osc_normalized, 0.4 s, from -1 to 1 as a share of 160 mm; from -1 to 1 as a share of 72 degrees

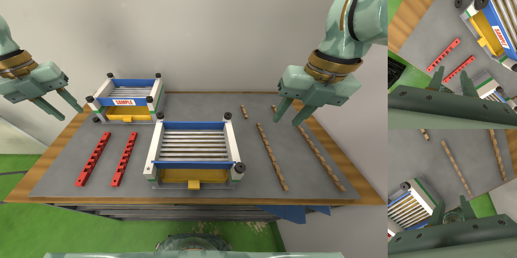R 415 -239 218, 0 0 -100, -31 -95 0, 36. L 459 359 202, 0 -12 -99, 53 -84 10, 39. Base. Head 0 50. Camera 183 0 456, 64 0 -77, 0 -100 0

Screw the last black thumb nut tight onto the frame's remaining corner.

[0.000, 0.000, 0.000, 0.000, 0.000, 0.000, 0.35, 0.453, 0.323, -0.096, -0.079, 0.073, 0.401, 0.24, 0.000, 0.000, 0.000, 0.000, 0.000]
